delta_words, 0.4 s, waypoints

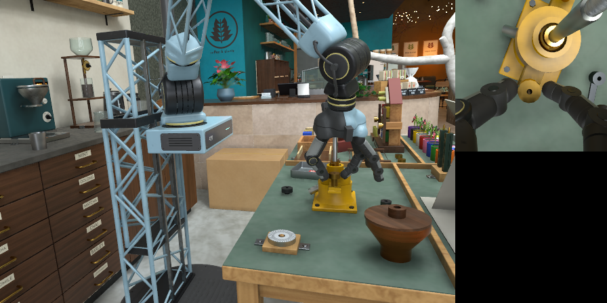R 254 244 811, 3 95 31, 100 -4 2, 28, tips 0 -28 175, 30 99 174, 0 24 178, -30 96 176. Camera 349, -1 21 98, 100 6 0

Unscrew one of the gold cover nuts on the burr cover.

R left 2 cw 46 open 5t500499500i500517490m500503500r500519488
